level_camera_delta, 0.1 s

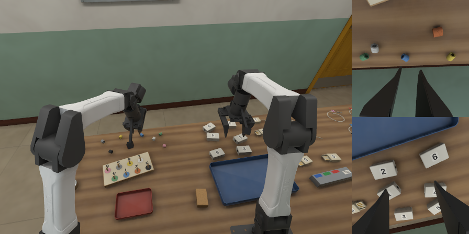R 250 534 493, -2 100 1, -100 -2 -8, 75. L -184 578 548, -2 90 44, -99 -7 11, 28. Camera 1453, 0 66 75, 100 0 0

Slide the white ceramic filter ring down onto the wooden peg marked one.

L535512513510504498500
